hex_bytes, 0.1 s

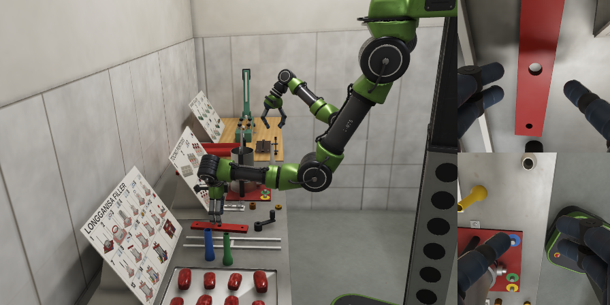R 195 537 1754, 2 100 -3, 100 -2 6, 41, tips 0 -30 145, 12 28 146, -12 28 146. L -74 712 1210, 0 100 0, 21 0 98, 54, tips 0 36 146, 12 -34 147, -12 -35 146. Base. Camera 1567, -2 36 93, 100 5 0

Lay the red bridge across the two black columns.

800800800800800800AD480080080080080080080080080080580885B80080080092C800800800800800800800800800800800800
